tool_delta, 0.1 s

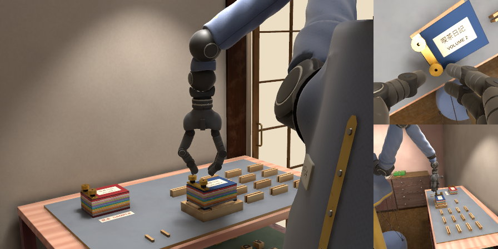R 39 386 1279, -1 100 -1, 100 1 -3, 27, tips 0 -26 176, 15 24 178, -15 24 178. Base. Camera 552, 0 20 98, 100 2 0

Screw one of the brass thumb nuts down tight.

R499500500500500469501t500500500i500500500m500500500 B500500500
